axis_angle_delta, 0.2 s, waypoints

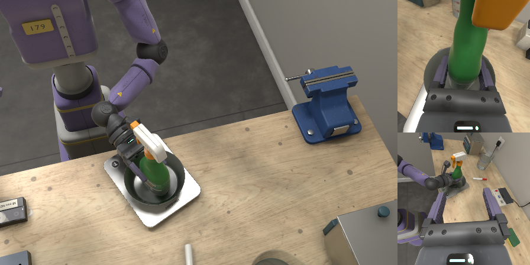R 336 -117 351, 34 89 -31, 91 -23 34, 68. L 425 158 92, 85 45 -26, 47 -88 0, 50. Camera 871 113 1037, -47 16 -87, 27 96 3

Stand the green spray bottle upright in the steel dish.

right position: 0.0 0.0 0.0
left position: 0.0 -0.1 -0.4; rotation: 0.50 -0.86 0.00 0.2; gripper: 6.8
